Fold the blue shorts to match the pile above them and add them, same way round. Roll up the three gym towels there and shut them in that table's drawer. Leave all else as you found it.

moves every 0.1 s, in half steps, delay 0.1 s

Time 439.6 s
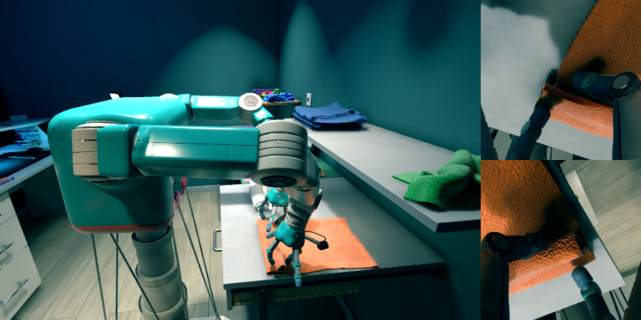C519 R524628394474597499408475470035t500476623i596500609m500524623r404500609e512532345 L523628448473596499593526475034t500524623i596500609m500476623r405500610e508533498

R503492499500500467500 L500490500499500469500m500501500
R499488502500500467500 L500488500499500469500
R496476500501500470500 L496478498502500468500
R489468499501500470500e493450506 L487468499501500470500i502500498
R472476498500500476500e495476497 L471476500500500476500e490450475
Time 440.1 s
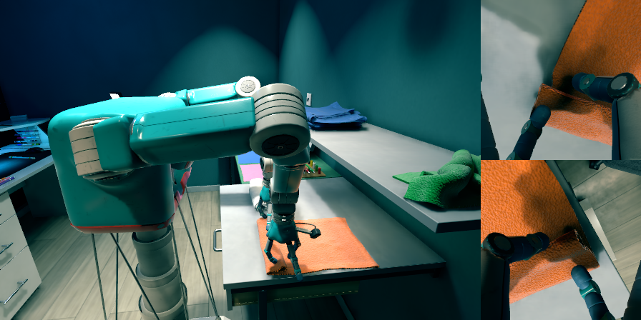C519 R525624394504600500405504470033t500477623i596500609m500523623r404500608e512518348 L524624448504600500597496475032t500523623i595500610m500477623r405500610e507518494

R458490500500500480500e499494497 L457488502501498483500e493476486
R455498501501500483500 L453496502502498486500e498492495
R458498500500500485500 L456498499500500485500e502506505
R471496500 L472498498
hold
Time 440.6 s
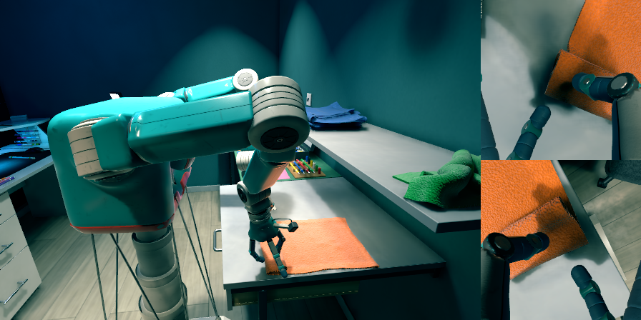C519 R515623394521598500407520470033t500477623i596500609m500523623r404500608e511516347 L513623448520598500595481475032t500523623i595500610m500477623r405500610e505511490

hold
L500498500
R500500500t500497500m500503500 L498498499501498498500t500503500m500497500
R503506499501500498500 L500506496
R506512496501498498500 L500514491501498498500
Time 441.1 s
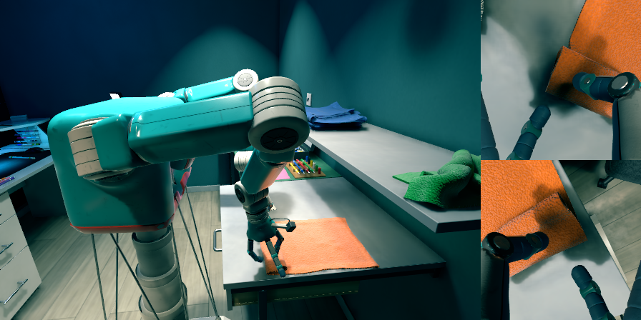C519 R515623394521598500407520470035t500476623i596500609m500524623r404500608e511516348 L513623448521598501595480476035t500524623i595500610m500476623r405500610e505511490

R507516494501498498500 L500518491500498496500
R507518494501498498500 L500518491
R506518496500498500500 L503516495500498500500
R504518500501498503500 L504518497500498504500
R504518502500500504500 L503518499500500504500
